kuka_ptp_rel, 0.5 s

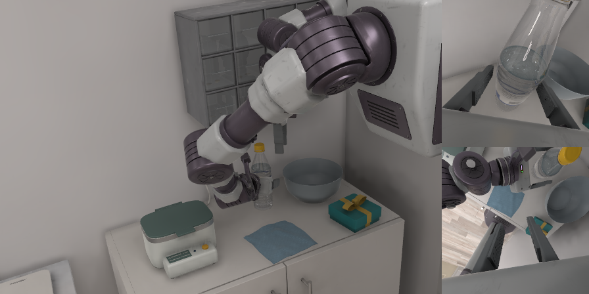R joints 95 -8 -108 84 -72 7 132, 463 83 1067, 0 0 -100, 77 -64 0, 44. L joints 46 27 -105 61 23 4 69, 623 64 886, 66 -64 -40, -69 -72 0, 84. Torso joints 914. Camera -528 642 1607, 85 -33 -42, -40 -91 -10

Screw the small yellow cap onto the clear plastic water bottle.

R: PTP_REL {A1 0.10, A2 0.05, A3 0.07, A4 0.09, A5 -0.06, A6 0.07, A7 0.03}
L: PTP_REL {A1 -0.30, A2 6.87, A3 -3.09, A4 9.24, A5 3.75, A6 -2.18, A7 -1.78}
SET_torso({t1 -1.0})
